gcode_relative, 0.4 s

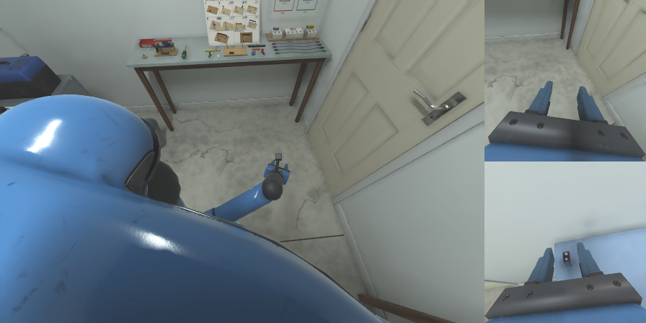R 290 -792 883, 48 -66 -57, -81 -59 0, 45. L 490 75 819, 80 11 -58, 14 -99 0, 49. Base. Camera 87 35 1477, 43 26 -86, 52 -86 0

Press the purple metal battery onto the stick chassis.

T1 G91 G1 X6.5 Y-7.2 Z-27.4 A0.5 B0.3 C-1.0 S45.4
